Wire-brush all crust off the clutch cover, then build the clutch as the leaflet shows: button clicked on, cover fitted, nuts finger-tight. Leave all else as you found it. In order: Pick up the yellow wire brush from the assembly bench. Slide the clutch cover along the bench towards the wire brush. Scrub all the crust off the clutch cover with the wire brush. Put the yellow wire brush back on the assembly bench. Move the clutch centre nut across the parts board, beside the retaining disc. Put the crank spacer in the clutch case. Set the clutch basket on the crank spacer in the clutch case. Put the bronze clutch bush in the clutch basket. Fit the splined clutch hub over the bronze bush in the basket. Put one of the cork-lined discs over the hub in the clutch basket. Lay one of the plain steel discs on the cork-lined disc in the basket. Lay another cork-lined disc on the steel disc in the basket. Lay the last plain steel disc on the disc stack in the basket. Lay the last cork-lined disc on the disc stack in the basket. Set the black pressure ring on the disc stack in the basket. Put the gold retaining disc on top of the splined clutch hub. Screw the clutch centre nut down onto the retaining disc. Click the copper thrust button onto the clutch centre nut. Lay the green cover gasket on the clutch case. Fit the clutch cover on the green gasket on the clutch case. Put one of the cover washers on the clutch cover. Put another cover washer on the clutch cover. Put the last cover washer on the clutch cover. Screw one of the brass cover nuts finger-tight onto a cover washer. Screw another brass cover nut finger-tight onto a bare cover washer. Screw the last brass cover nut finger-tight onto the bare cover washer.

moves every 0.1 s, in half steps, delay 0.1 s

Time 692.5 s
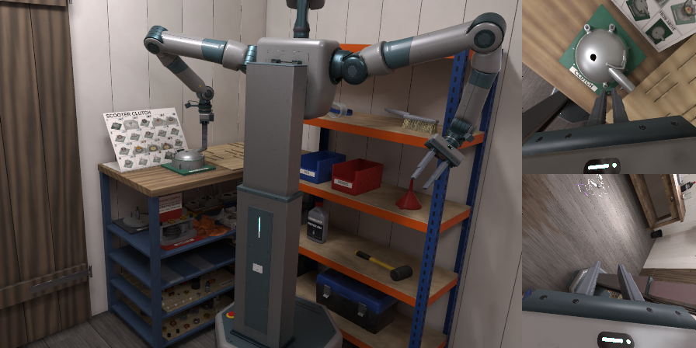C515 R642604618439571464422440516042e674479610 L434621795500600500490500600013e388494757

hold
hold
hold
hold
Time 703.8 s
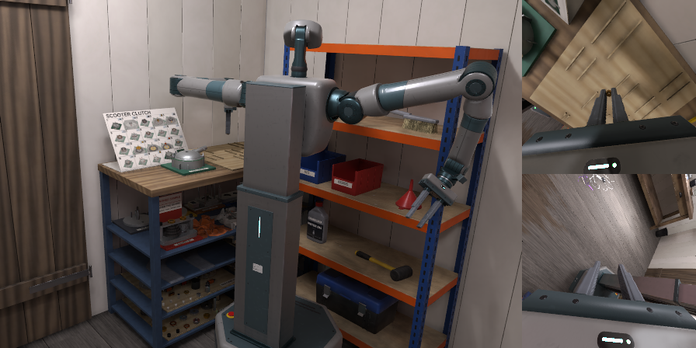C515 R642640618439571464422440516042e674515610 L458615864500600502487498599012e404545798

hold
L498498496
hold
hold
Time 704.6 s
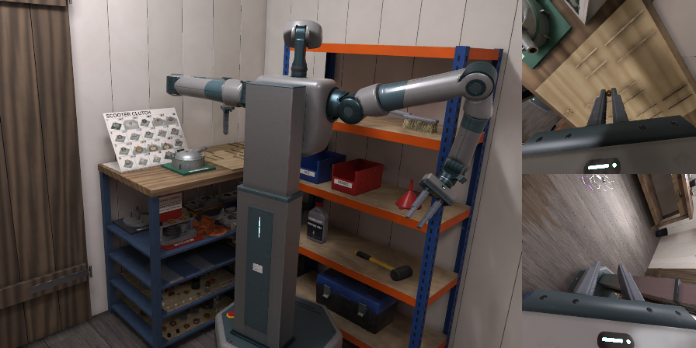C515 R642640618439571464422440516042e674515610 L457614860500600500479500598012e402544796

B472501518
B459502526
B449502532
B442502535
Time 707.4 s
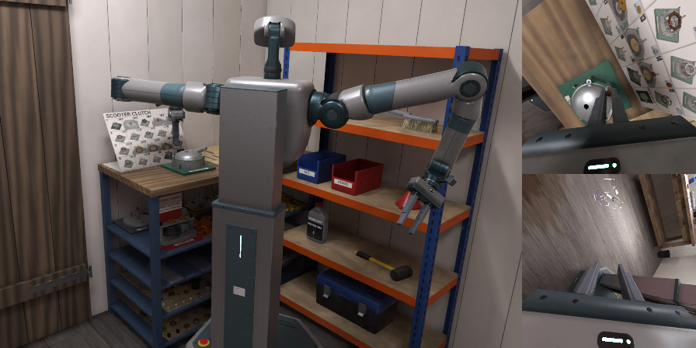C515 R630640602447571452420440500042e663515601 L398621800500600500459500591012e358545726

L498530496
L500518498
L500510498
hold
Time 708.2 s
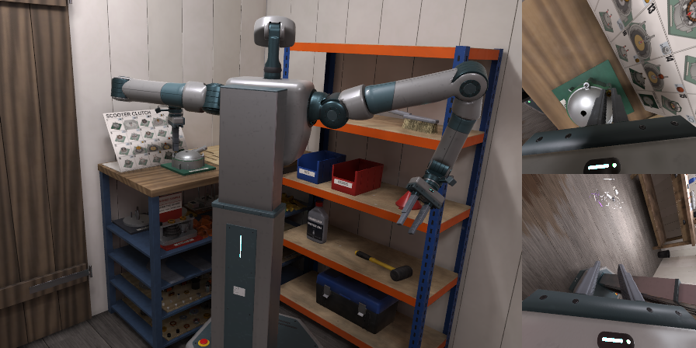C515 R630640602447571452420440500042e663515601 L398627800500600500460500592012e358545727

L498500498500624500500
L500502498500630500500
L500502498500630500500
L500500498500630500500
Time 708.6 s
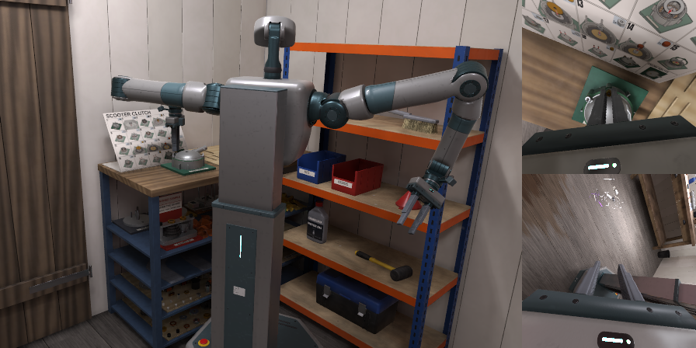C515 R630640602447571452420440500042e663515601 L398627800500600500534500594012e358544727

L500500496500632500500e498506500
L500500496500632500500
L500500496500632500500
L500500496500632500500
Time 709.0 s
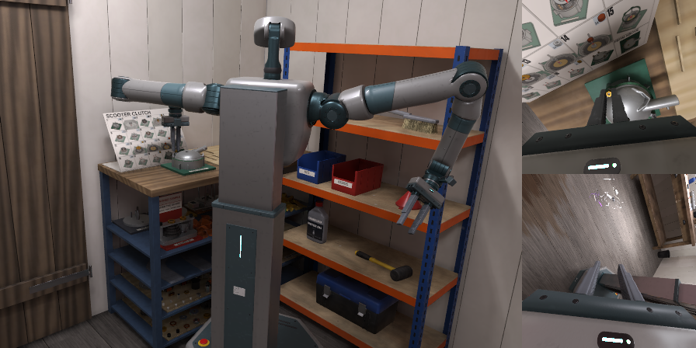C515 R630640602447571452420440500042e662515601 L398627800500600500592500539012e358545727

L500500496500632500500
L500500496500632500500
L500500496500630500500
L498500496500630500500
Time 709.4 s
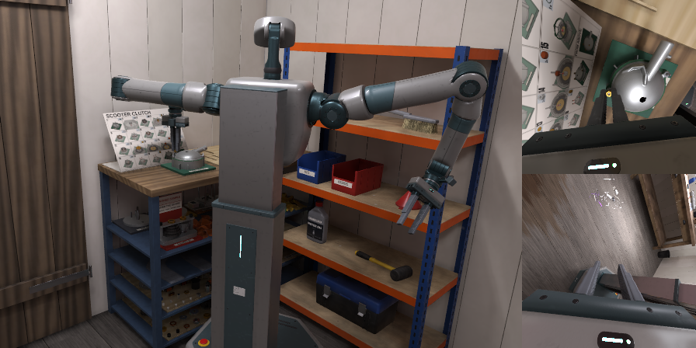C515 R630640602447571452420440500042e662515601 L398628800500600501591500458012e358544727

L498500496500632500500
Re500500498 L498500496500632500500e500508502
L498500496500632502500
L498500496500632502500
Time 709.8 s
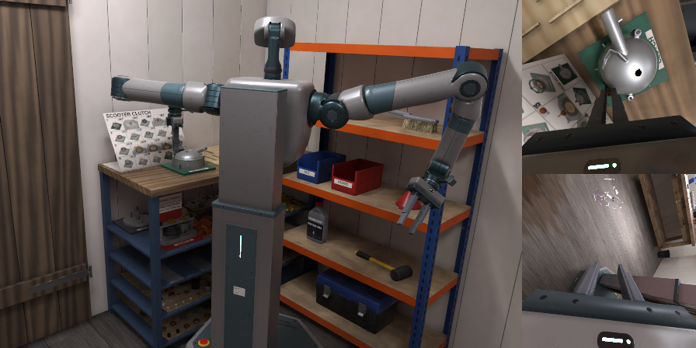C515 R630640602447571452420440500042e662515601 L398628800501600500530500405012e358544726

L498500496500632502500
L498500496498630500500
L498500496498630500500
L498500496500632500500
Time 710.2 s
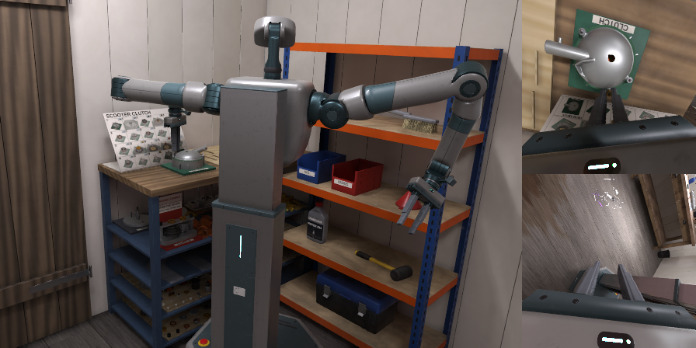C515 R630640602447571452420440500042e662515601 L398628800500600500450500413012e358545726

L498500496500632500500
L498500496500632502500
L498500496500628502500
L498500496500594502500e500506502
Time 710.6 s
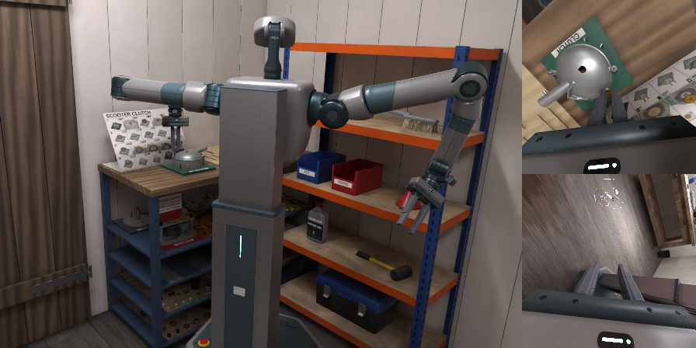C515 R630640602447571452420440500042e662515601 L398628800500600500402500479012e358544727

L498500496500550500500
hold
hold
hold
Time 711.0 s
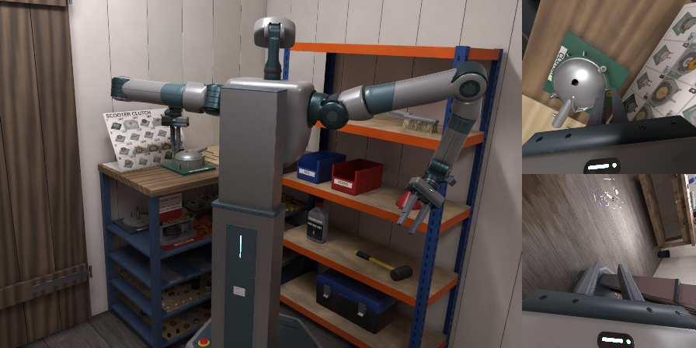C515 R630640602447571452420440500042e662515601 L398628800500600500401500511012e358545726

L498500496498498500514
L498500496498498500509
L502500498500496500500
L502498498500462500500
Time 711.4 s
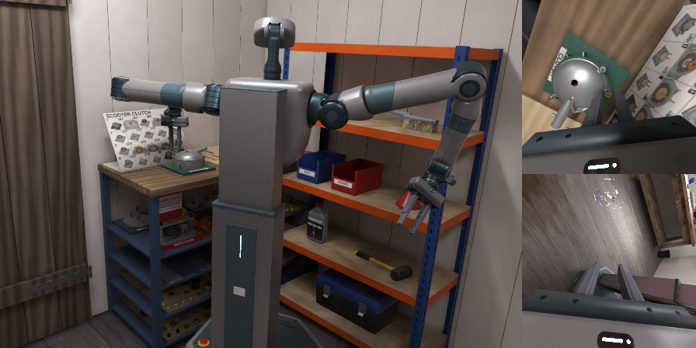C515 R630640602447571452420440500042e662515601 L398628800500600499401500510021e358545726

L502496500500416500500
L502496502500382500500
L500498500500370500500
L498498498500370500500
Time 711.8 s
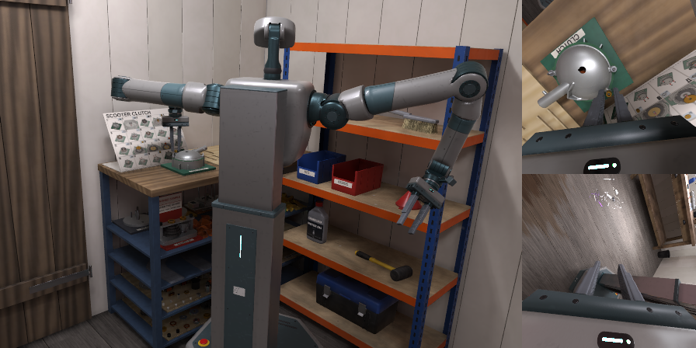C515 R630640602447571452420440500042e662515601 L398628800500600499409500459021e358545727

L498496498500370500500
L500498498500368500500
Re502500500 L500498498500368500500e500506500
L500498500500368500500
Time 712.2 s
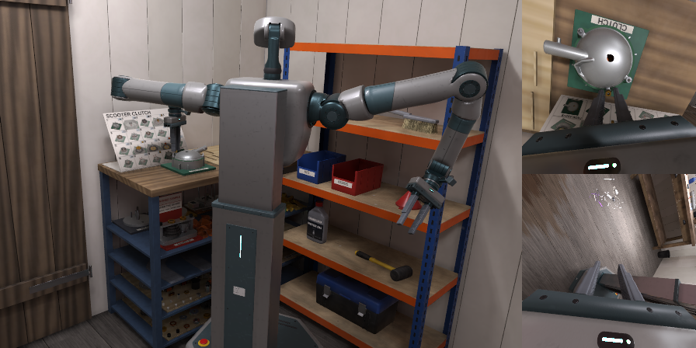C515 R630640602447571452420440500042e662515601 L398628800500600499468500405021e358544727

L500498500502370500500
L500500498500370500500
L500498498500368500500
L500498498500368500500
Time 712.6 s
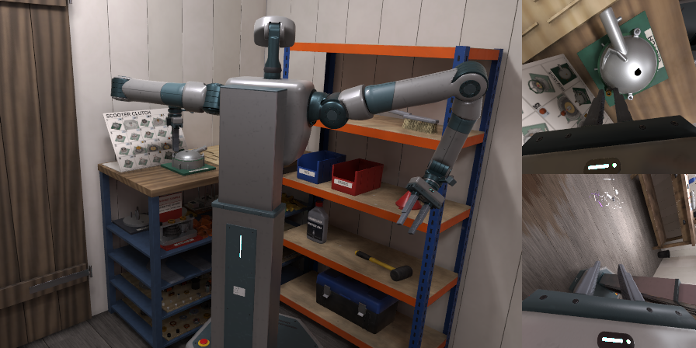C515 R630640602447571452420440500042e662515601 L398628800500600500548500412021e358545727

L498498500500368500500
L498498498500370500500
L498498498500370500500e498506500
L500498498500368500500
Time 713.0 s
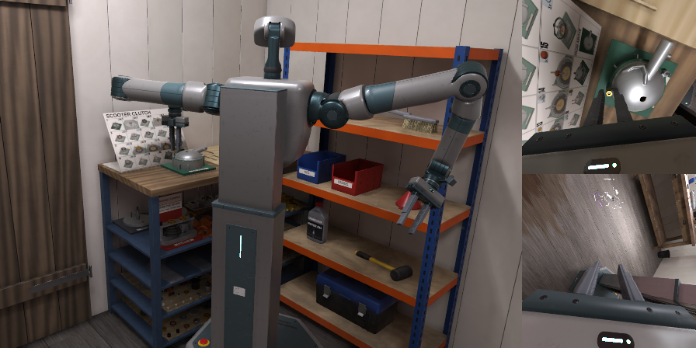C515 R630640602447571452420440500042e662515601 L398627800501600500597499477021e358544727

L500498498502368500500
L500498498500368502500
L498498498500370502500
L500500498500370500500
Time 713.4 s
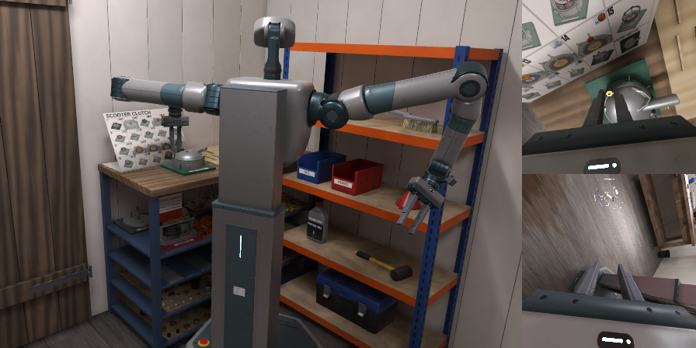C515 R630640602447571452420440500042e662515600 L398627800500600500583500556021e358545726

L498500498500368500500
L500498498500368500500
L498498498500368500500
L500498498500370500500e498506502
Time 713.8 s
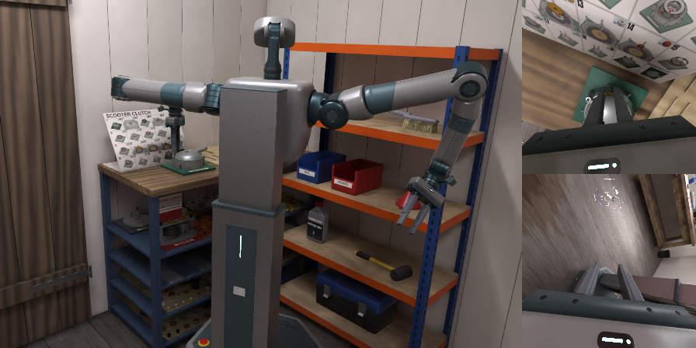C515 R630640602447571452420440500042e662515600 L398628800500600500514500599021e358544727

L500498498500398500500
L500500498500442500479
hold
hold
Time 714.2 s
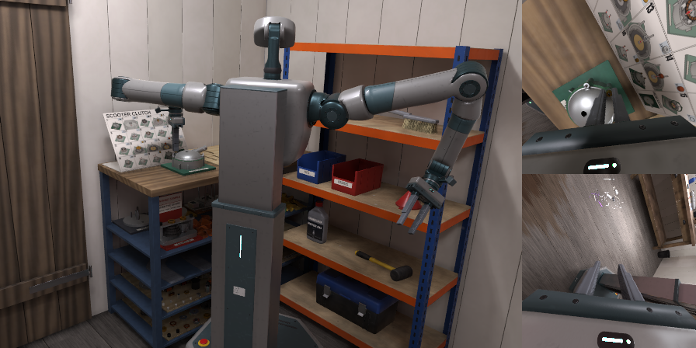C515 R630640602447571452420440500042e662515600 L398628800500600500459500591013e358545727

hold
hold
L500500498500530500500
L500500498500574500500
L500500498500610500500
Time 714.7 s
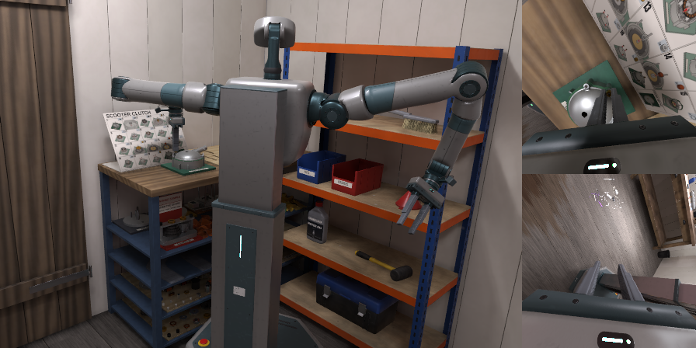C515 R630640602447571452420440500042e662515600 L398628800500600500468500595012e358545727

L500500498500626500500
L500500498500630500500
L500500498500632500500
L500500496500632500500
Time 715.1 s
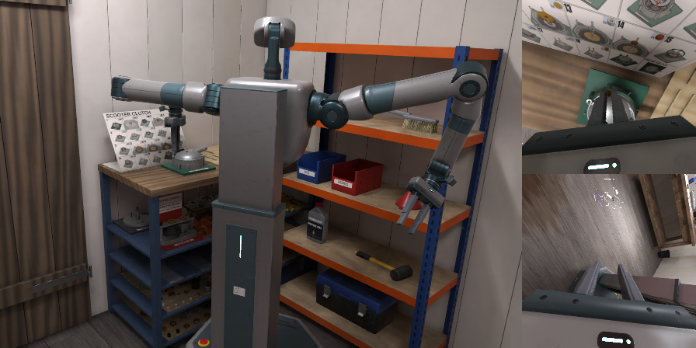C515 R630640602447571452420440500042e662515600 L398628800500600500545500590012e358544727

L500500496500632500500e498504500
L500500496500632500500
L500500496500632500500
L500500496500630500500
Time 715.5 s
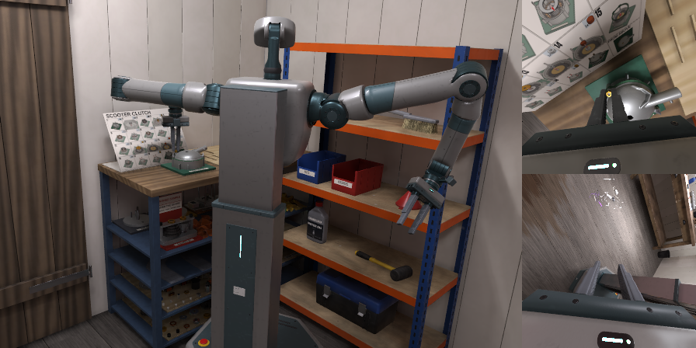C515 R630640602447571452420440500042e662515600 L398628800500600501596500527012e358545726

L500500496498630500500
L500500496498632500500
L498500496500632500500
L498500496500632500500e498504502
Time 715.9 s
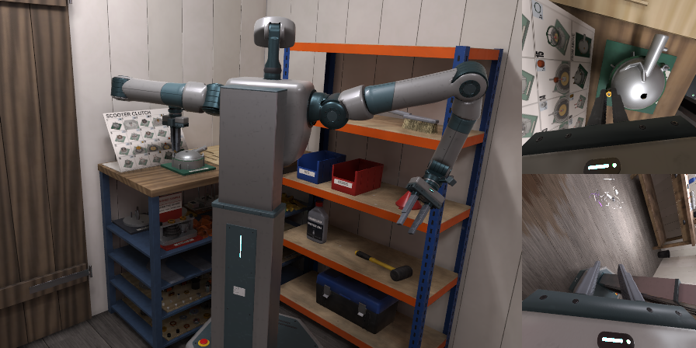C515 R630640602447571452420440500042e662515600 L398628800500600501585500447012e358544727

L498500496500630500500
L498500496500630502500
L498502496500632502500
L498502496500632502500
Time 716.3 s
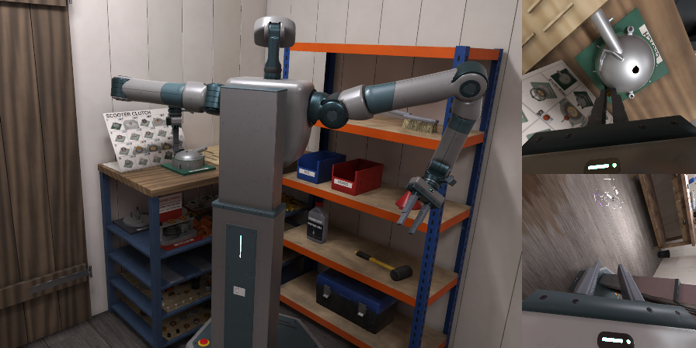C515 R630640602447571452420440500042e662515600 L399628800501600500519500402012e358544726

L498502496498632500500
L498502496498632500500
L498502496498632500500e500506504
L498502496500630500500
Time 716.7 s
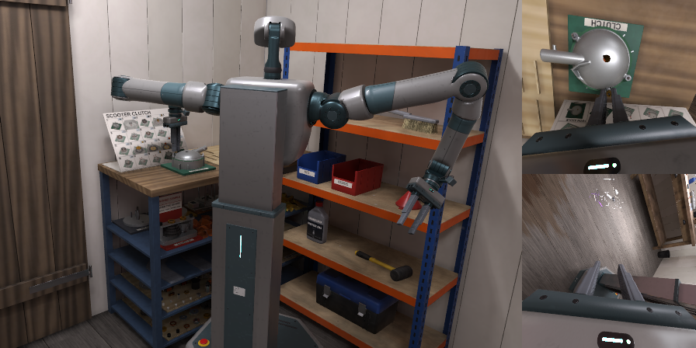C515 R630640602447571452420440500042e662515601 L398628800501600500439500420012e358544727

L498502498500630502500
L498502498500632502500
L498500498500612500500
L498500498500568500500
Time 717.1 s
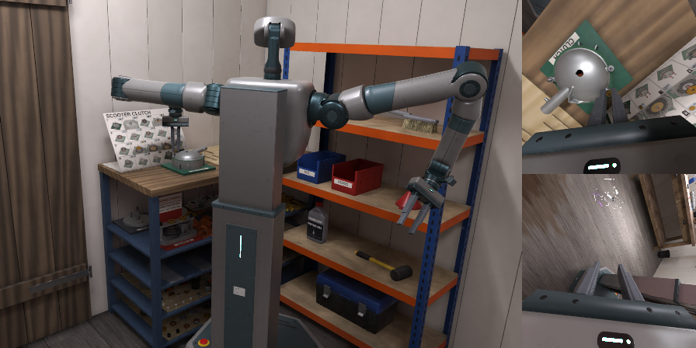C515 R630640602447571452420440500042e662515600 L398628800500600500400500490012e358545727

hold
hold
hold
L498500498500498500514
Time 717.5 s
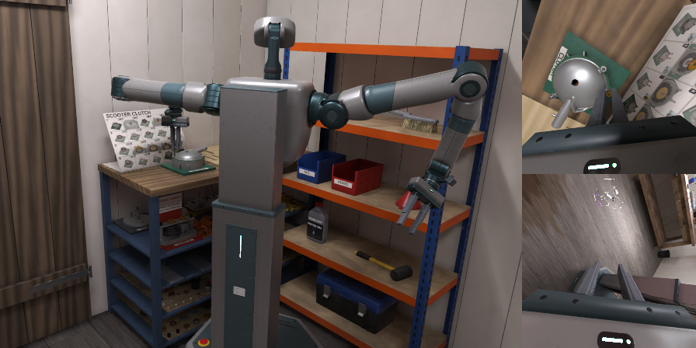C515 R630640602447571452420440500042e662515600 L398628800500600500401500510012e358544727

L498500498500498500509
L502500498500494500500
L502500498500458500500
L502496500500414500500
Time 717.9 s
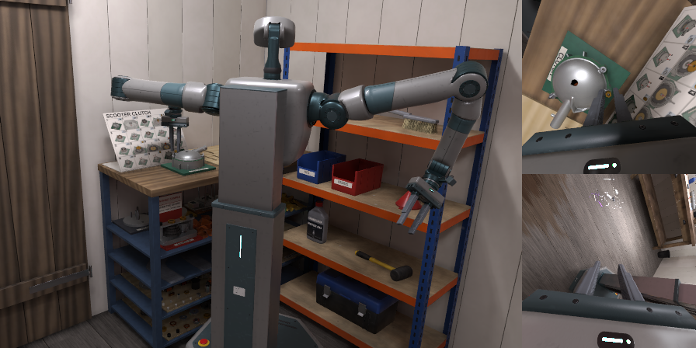C515 R630640602447571452420440500042e662515601 L398628800500600499400500507021e358544727

L502496500500382500500e498504500
L500498500500370500500
L500498500502368500500
L498498498502368500500
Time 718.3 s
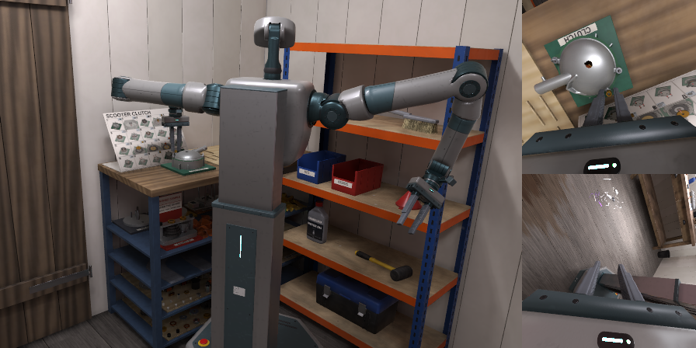C515 R630640602447570452420440500042e662515600 L398628800500600499420500440021e358545727

L500498498500368500500
L500498498500368500500
L500498500500370500500
Re502500500 L500498500500370500500e498506498
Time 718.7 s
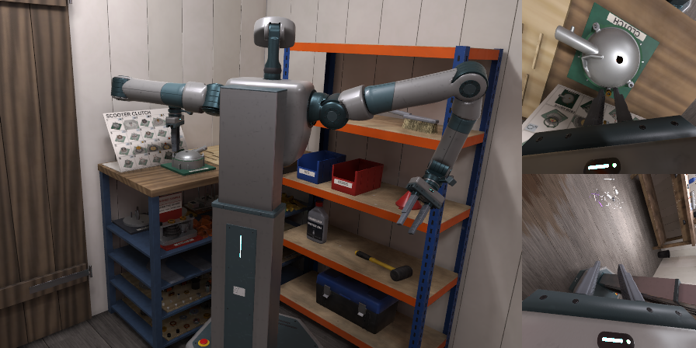C515 R630640602447571452420440500042e662515600 L398628800500600500491500400021e358544727

L500500498500368500500
L500498498502368500500
L498500498502368500500
L498498498502370500500
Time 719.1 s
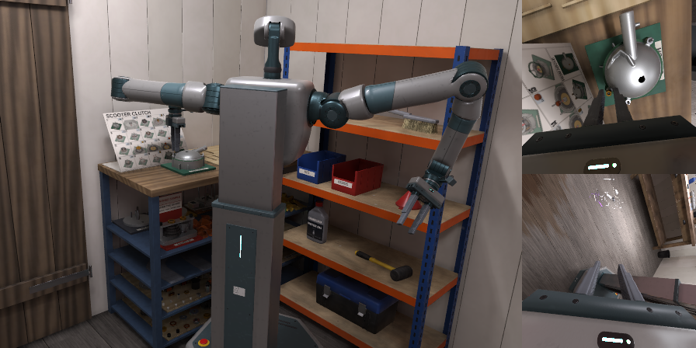C515 R630640602447571452420440500042e662515601 L398628800500600500567500426021e358545727

L500498498500370500500
L500498498500368500500
L500498500500368500500
L498498498500368500500
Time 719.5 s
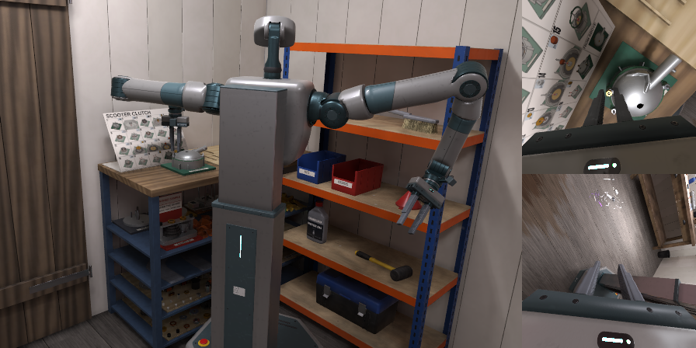C515 R630640602447571452420440500042e662515601 L398628800500600500600500500021e358544727

L498498498500368500500e498506500
L498498498500368500500
L500498498500370500500
L500498498500370500500
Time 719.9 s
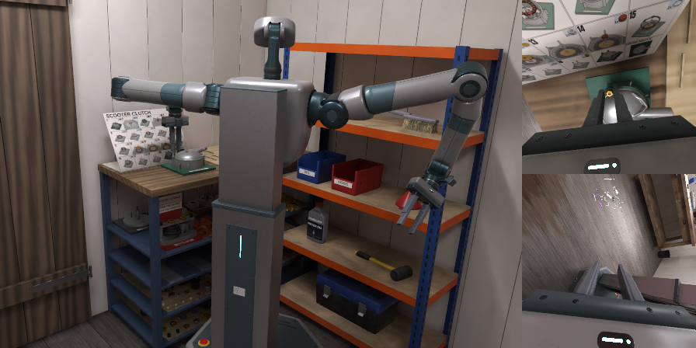C515 R630640602447571452420440500042e662515600 L398628800500600500567500574021e358545727

L500498498500370500500
L498500498500368500500
L498500498500370502500
L500500498500402502500
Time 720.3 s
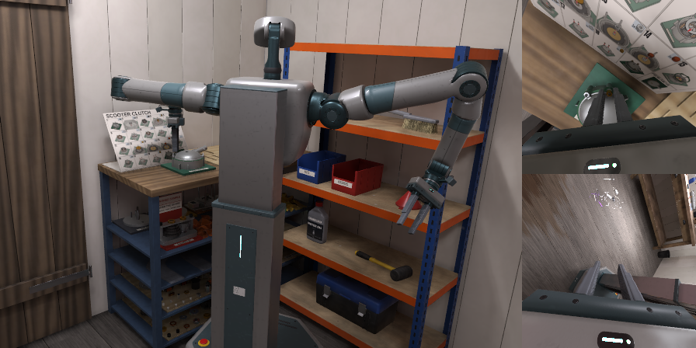C515 R630640602447571452420440500042e662515600 L398628800500600500491500600021e358544727

L500500498500446500479
hold
hold
hold
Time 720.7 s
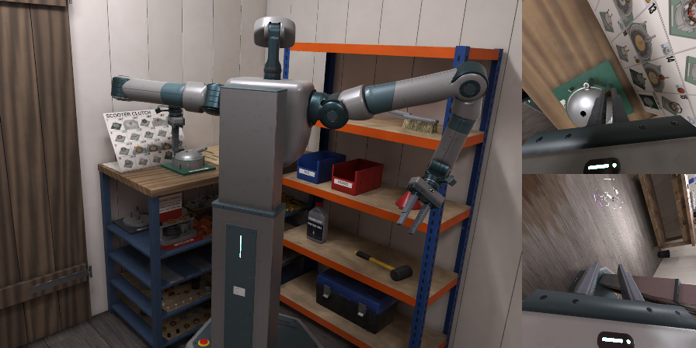C515 R630640602447571452420440500042e662515600 L398628800500600500459500591012e358544727

L500498498500502500500
L500500498500534500500
L500500498500578500500e498506500
L500500498500614500500
L500500498500628500500
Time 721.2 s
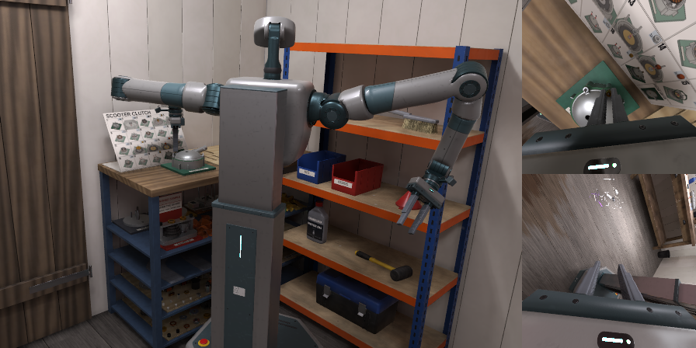C515 R630640602447571452420440500042e662515600 L398628800500600500487500599012e358544727

L500500498500630500500
L500500498500630500500
L500500496500632500500
L500500496500632500500
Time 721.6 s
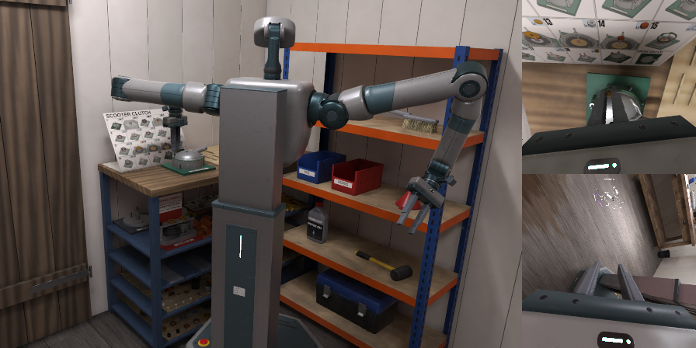C515 R630640602447571452420440500042e662515600 L398628800500600500564500577012e358545727

L500500496500632500500
L500500496500632500500e498504500
L500500496500632500500
L500500496500632500500
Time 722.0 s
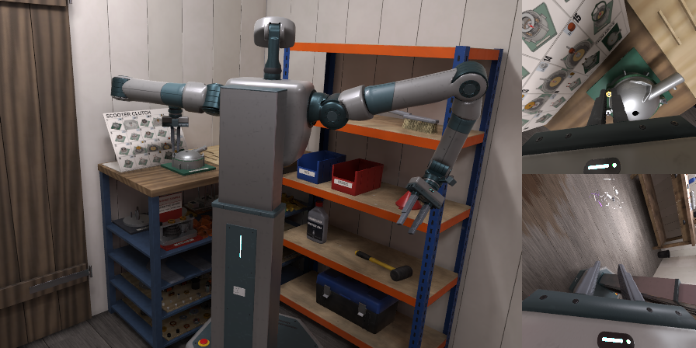C515 R630640602447571452420440500042e662515600 L398628800500600501600500504012e358544727

L498500496498630500500
L498500496498630500500
L498500496500630500500
L498500496500632500500
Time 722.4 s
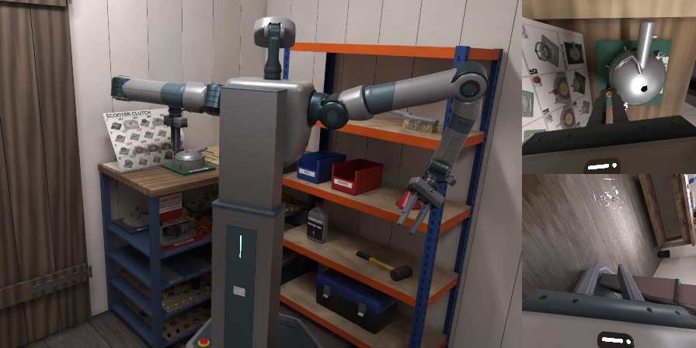C515 R630640602447571452420440500042e662515600 L398628800500600500571500430012e358544727

Re502500500 L498500496500632500500e500506502
L498500496500632500500
L498500496500632502500
L498500496500632502500
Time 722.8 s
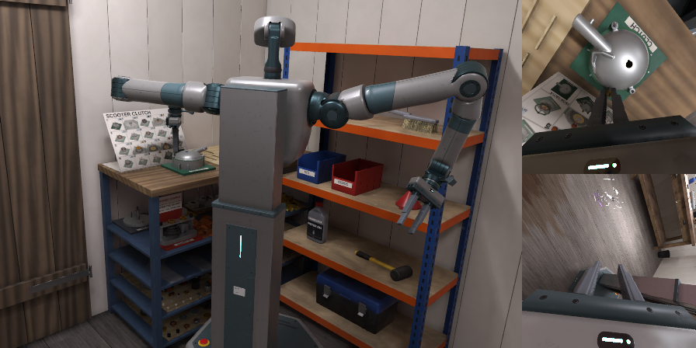C515 R630640602447571452420440500042e662515600 L399628800501600500495500400012e358545727

L498500496500630502500
L498500496498630500500
L498500496498632500500
L498500498500632500500
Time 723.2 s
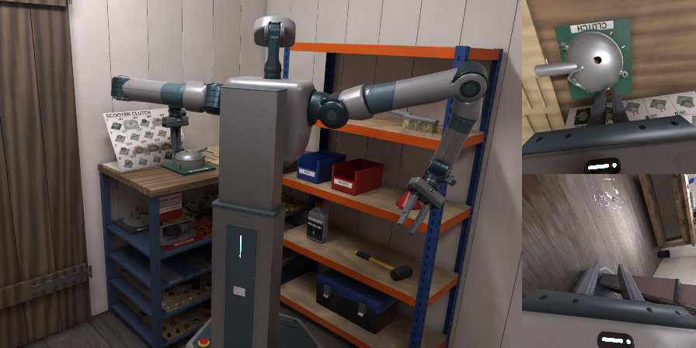C515 R630640602447571452420440500042e662515600 L398628800500600500423500436012e358544727

L498500498500632500500e498506502
L498500498500606500500
L498500498500562500500
hold
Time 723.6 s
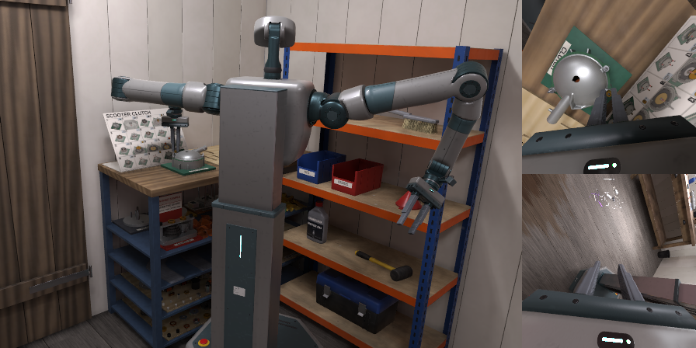C515 R630640602447571452420440500042e662515600 L398628800500600499400500505012e358545727

hold
hold
L498500498500500500514
L498500498500500500509
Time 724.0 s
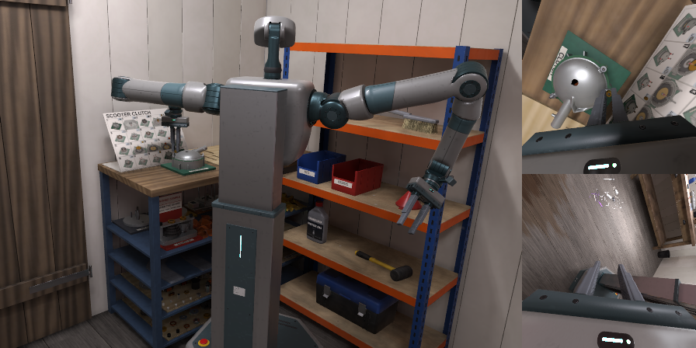C515 R630640602447571452420440500042e662515600 L398628800500600499400500510012e358545727

hold
hold
L502500498500492500500
L502498498500454500500
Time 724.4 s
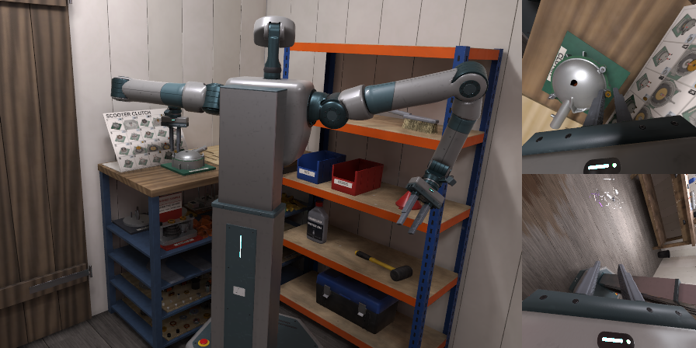C515 R630640602447571452420440500042e662515600 L398628800500600499400500510021e358545727

L504498498500410500500
L504498502502380500500
L504498502502370500500
L500498500500368500500
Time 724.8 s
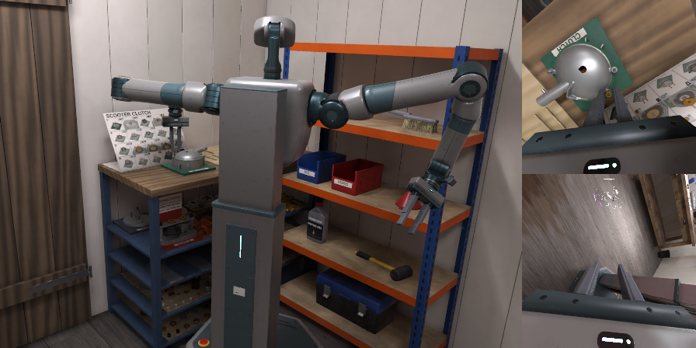C515 R630640602447571452420440500042e662515600 L398628800500600499410500456021e358545727

L498498498500368500500
L498498498500368500500
L500498498502368500500e498504498
L500498498500368500500
